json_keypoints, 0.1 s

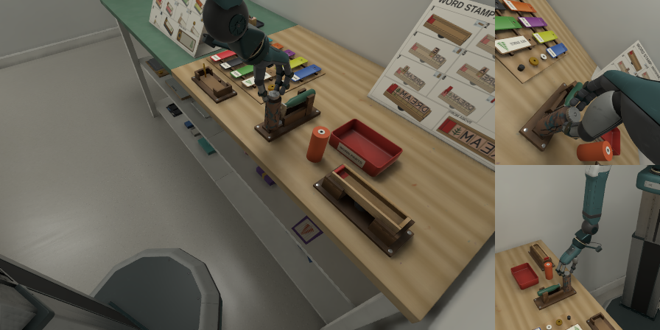R 538 -228 128, 2 -9 -100, 93 -36 5, 31, tips 15 24 124, 23 69 125, 6 71 126. Base. Camera 44 -433 502, 55 31 -78, 48 -88 -1
{"arm": {"points": [535.6, -217.0, 247.5, 514.0, -219.2, 126.8, 561.3, -237.3, 129.3], "thumb": [14.7, 24.3, 124.1], "index": [23.4, 69.2, 125.0], "middle": [6.5, 70.9, 125.6]}, "base": [0.0, 0.0, 0.000]}

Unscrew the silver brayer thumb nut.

{"arm": {"points": [537.4, -224.8, 248.8, 514.4, -219.8, 128.3, 561.6, -241.0, 129.5], "thumb": [14.9, 23.6, 124.2], "index": [23.9, 69.7, 125.0], "middle": [6.6, 70.5, 125.5]}}
